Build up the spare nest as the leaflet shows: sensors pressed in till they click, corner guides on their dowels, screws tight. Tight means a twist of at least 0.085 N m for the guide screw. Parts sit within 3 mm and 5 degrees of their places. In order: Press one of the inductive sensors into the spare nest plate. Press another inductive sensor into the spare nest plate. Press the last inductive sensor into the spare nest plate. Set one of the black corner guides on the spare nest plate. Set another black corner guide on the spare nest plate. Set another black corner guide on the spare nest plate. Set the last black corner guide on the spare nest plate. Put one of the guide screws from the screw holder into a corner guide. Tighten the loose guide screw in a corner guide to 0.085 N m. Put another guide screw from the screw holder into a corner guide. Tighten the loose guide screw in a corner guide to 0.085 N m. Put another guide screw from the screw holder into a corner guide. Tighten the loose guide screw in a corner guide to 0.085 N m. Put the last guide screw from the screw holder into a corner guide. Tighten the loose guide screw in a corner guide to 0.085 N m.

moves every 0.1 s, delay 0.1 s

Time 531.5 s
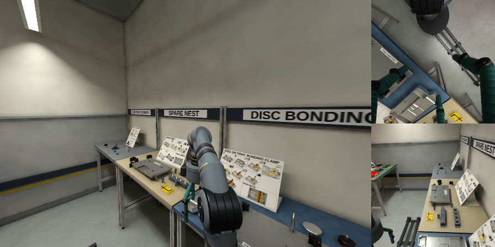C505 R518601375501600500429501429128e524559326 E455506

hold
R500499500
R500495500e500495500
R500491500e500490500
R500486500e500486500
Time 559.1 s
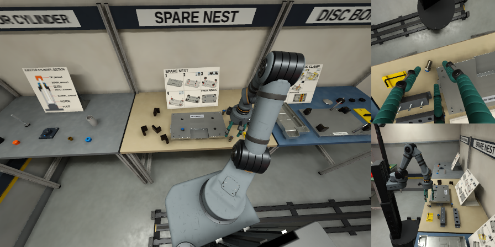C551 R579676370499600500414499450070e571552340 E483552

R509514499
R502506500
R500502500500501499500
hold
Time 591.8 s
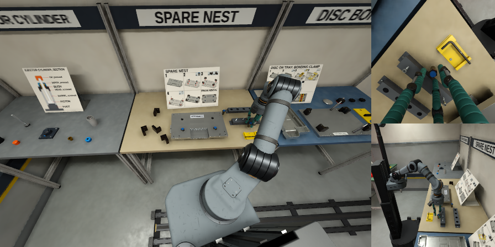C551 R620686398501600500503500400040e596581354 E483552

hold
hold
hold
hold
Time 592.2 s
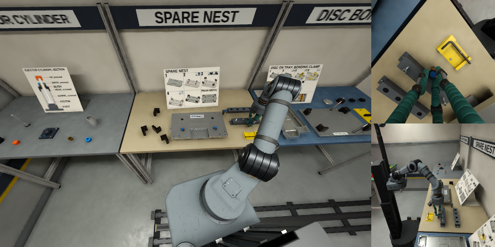C551 R620686398501600500503500400023e596581355 E483552

hold
hold
hold
hold
R500492500
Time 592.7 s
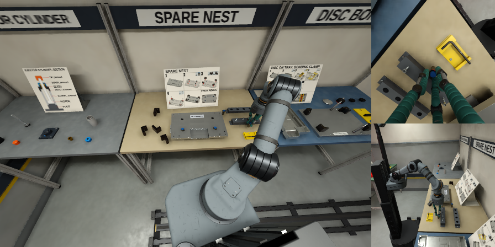C551 R620686398501600500503500400022e596581355 E483552

R498482499
R490467496
R479458493e485471484
R464461491
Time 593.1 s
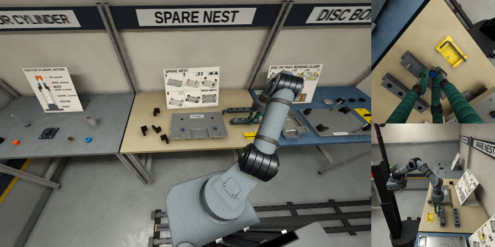C551 R619678398501600501503501400022e594575352 E483552

R451472489499499500500
R442486493
R437496498
R436500505
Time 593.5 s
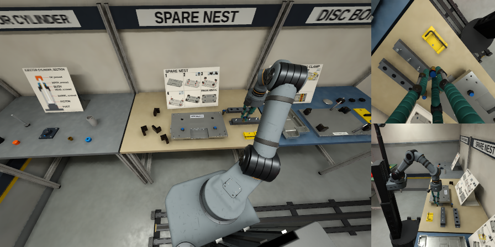C551 R600665394502600501504501400022e582562345 E483552

R436501511499499501500
R437501518
R439501523
R449503523500499501500
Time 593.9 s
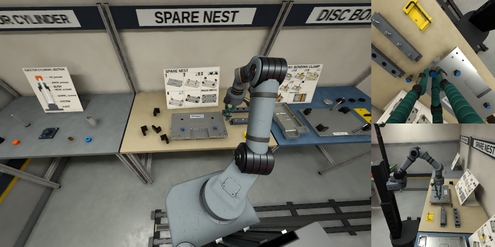C551 R575665397502600500505500400022e566560350 E483552

R462506520
R478509513
R490510506
R498507502
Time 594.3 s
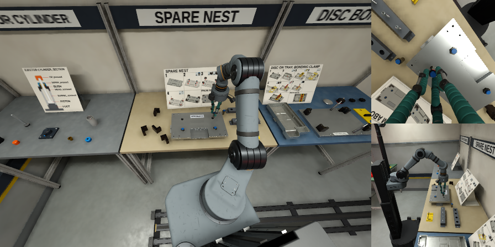C551 R554668407501600499505499400022e556564357 E483552

hold
hold
R500499500
hold
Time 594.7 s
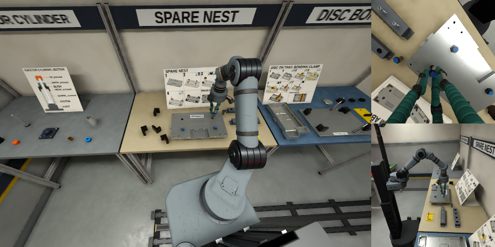C551 R554670408501600500505500400022e555565358 E483552

hold
R500501501
R500503502
R500505503
R500505502
R500505500
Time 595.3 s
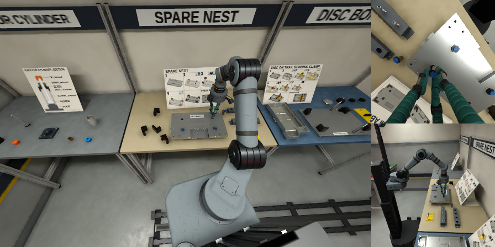C551 R554671408501600500505500400022e555566359 E483552

R500506499
R500506499501500500500
R500505500
R500505500
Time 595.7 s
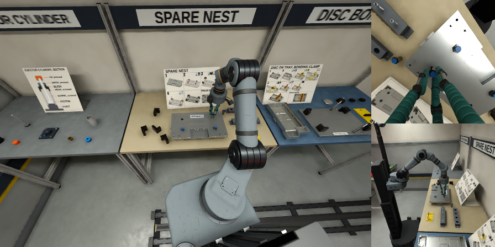C551 R554674408501600501506501400022e555567359 E483552

R501505500
R501506500
R500506500
R500505500
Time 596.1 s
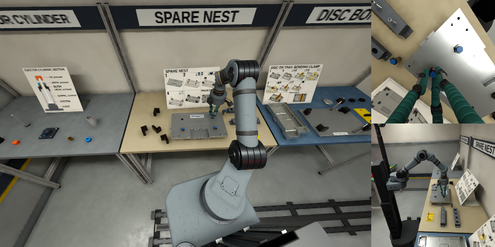C551 R554676408501600501506501400022e555568360 E483552

R500505500
R500505500
R500506500
R500506500
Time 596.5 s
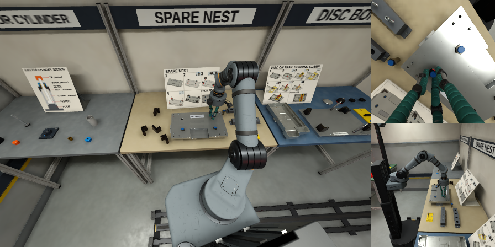C551 R554678408501600501505501400022e555569361 E483552

R500506500
R500505500
R500505500
R500500500
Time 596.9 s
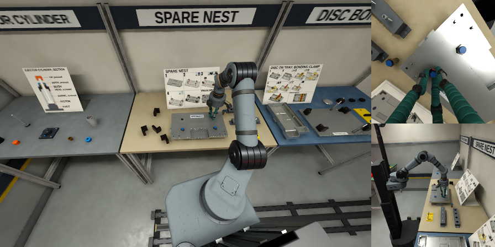C551 R554680409501600501505501400022e555570362 E483552

hold
hold
hold
hold
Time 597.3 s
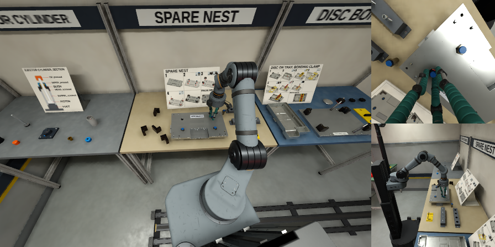C551 R554680409501600501505501400022e555570362 E483552

hold
R500500500500500500523
hold
hold
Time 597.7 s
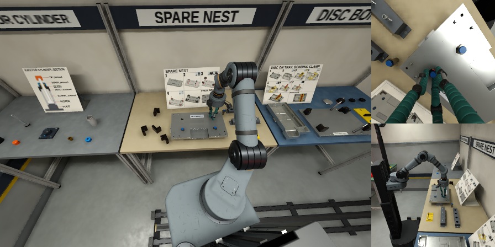C551 R554680409501600501505501400024e555570362 E483552

hold
hold
hold
hold
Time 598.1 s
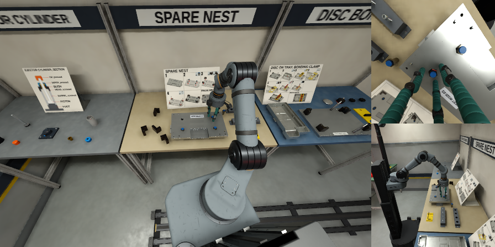C551 R554680409501600501505501400046e555570362 E483552

hold
R500493500
R501484500
R503474502
R507469506
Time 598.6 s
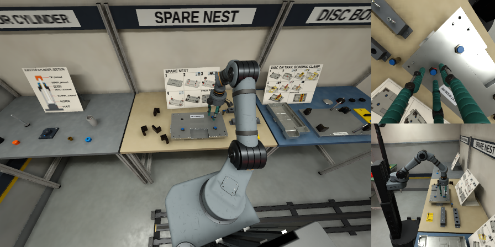C551 R554675409501600501505501400046e555568361 E483552

R517477515
R527489525
R537501534
R542508538
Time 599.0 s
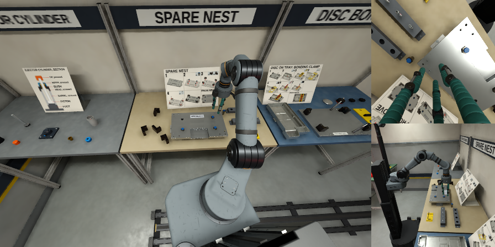C551 R563667417501600501505501400045e559568362 E483552

R538518533
R529525525
R517523515
R508515508
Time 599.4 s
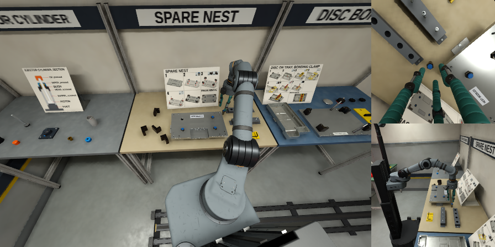C551 R578675429500600500505500400046e566584372 E483552

R503507504
hold
hold
hold
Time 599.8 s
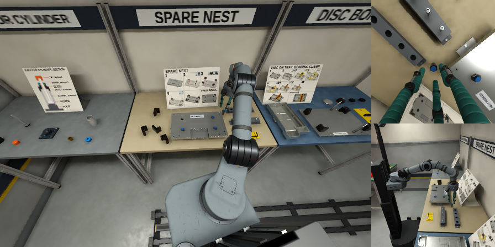C551 R579678430501600500505500400046e567589374 E483552

hold
R500504499500503500500
R501508499500507500500
R501514499500509500500
R501517499500508500500
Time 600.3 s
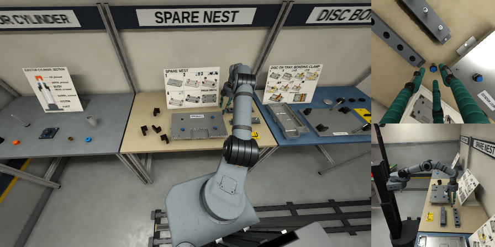C551 R579679430501600501502501400046e567589374 E483552

R500515499
R500509500500501500500
R500505500
hold
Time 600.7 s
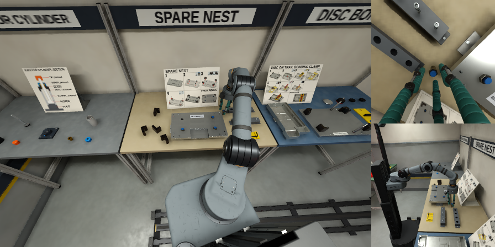C551 R579685430501600500493500400046e567592375 E483552

hold
hold
R500499500500500500460
R500500500500500500460
R500500500500500500460
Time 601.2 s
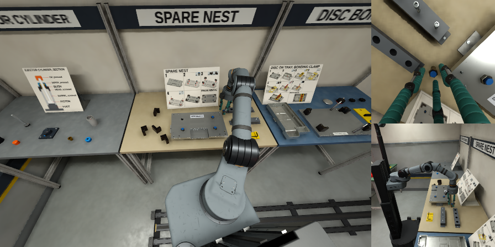C551 R579686430501600500493500400045e567592375 E483552

R500500500500500500460
hold
hold
hold
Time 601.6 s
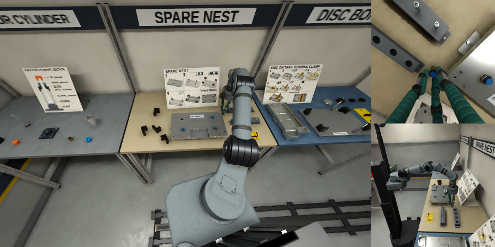C551 R579686430501600500493500400023e567592375 E483552

hold
hold
hold
R500493499
